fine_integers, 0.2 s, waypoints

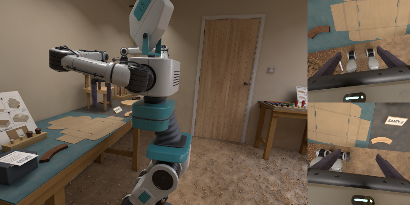R 416 -359 299, 0 0 -100, 0 -100 0, 128. L 373 -4 232, 0 0 -100, 0 -100 0, 128. Base. Camera -203 827 434, 28 -94 -20, -95 -30 5
41631,-35928,29901,31414,9,32,12800,37260,-396,23224,31411,12,15,12800,0,0,0

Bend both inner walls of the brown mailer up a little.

41547,-35979,30001,31420,7,0,12800,37275,-491,23279,31415,12,-5,12800,4915,-133,-866
